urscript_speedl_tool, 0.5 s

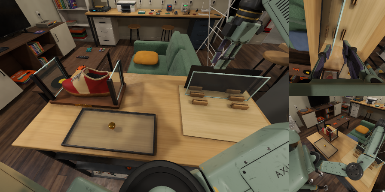R 301 245 422, -11 99 -1, 11 0 -99, 34. Base. Head 21 47. Camera 467, 0 73 69, 100 0 0

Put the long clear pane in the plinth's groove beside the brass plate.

speedl(in_tool([0.150, 0.019, 0.035, 0.05, -0.13, 0.45]), a=5)
rq_move(174)
set_base([0.000, 0.000, 0.000])
set_head([0.00, 0.00])
